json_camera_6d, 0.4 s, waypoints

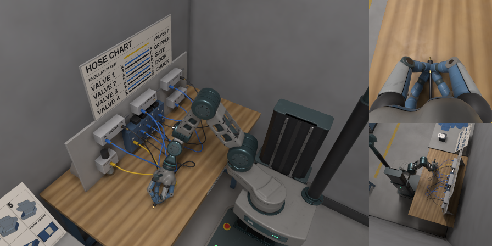R -125 353 1265, -33 94 14, -34 -25 91, 7, tips 0 -11 152, 10 0 151, 0 14 153, -15 0 153. Base. Camera 1146, 1 -73 -69
{"arm": {"position": [-0.125, 0.353, 1.265], "rotation": [-0.883, -0.249, -0.398, -0.338, -0.252, 0.907], "gripper": 0.007, "thumb": [0.000, -0.011, 0.152], "index": [0.010, 0.000, 0.151], "middle": [0.000, 0.014, 0.153], "ring": [-0.015, 0.000, 0.153]}, "base": [0.000, 0.000, 0.000]}

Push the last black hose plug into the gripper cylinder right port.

{"arm": {"position": [-0.125, 0.348, 1.260], "rotation": [-0.883, -0.248, -0.398, -0.337, -0.253, 0.907], "gripper": 0.000, "thumb": [0.000, 0.000, 0.145], "index": [-0.012, 0.000, 0.136], "middle": [0.000, -0.012, 0.135], "ring": [0.013, 0.000, 0.135]}, "base": [0.000, 0.000, 0.000]}
